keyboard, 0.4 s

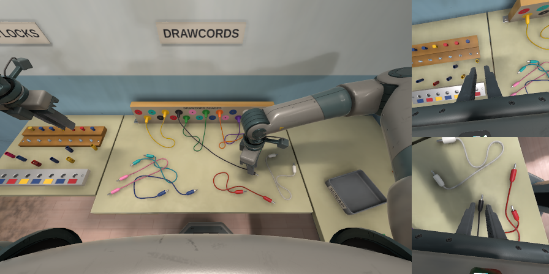R 187 625 268, 18 98 -10, -49 0 -87, 26. L -484 459 357, 0 98 21, 100 0 0, 20. Base. Head 0 56. Camera 666, 0 83 56, 100 0 0

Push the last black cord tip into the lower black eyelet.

R> d1 f20 s1 e1
